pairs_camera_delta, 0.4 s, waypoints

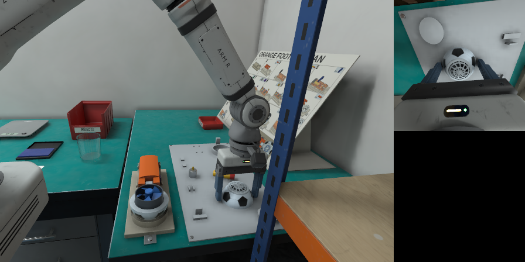R 103 161 558, -5 93 36, -98 3 -21, 89. Base. Camera 359, 5 -93 -36

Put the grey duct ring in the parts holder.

position x=+1 y=-32 z=-13 rotation rx=+0.1 ry=+0.1 rz=-0.1 | base forward=+0 left=+0 turn_left=+0.0
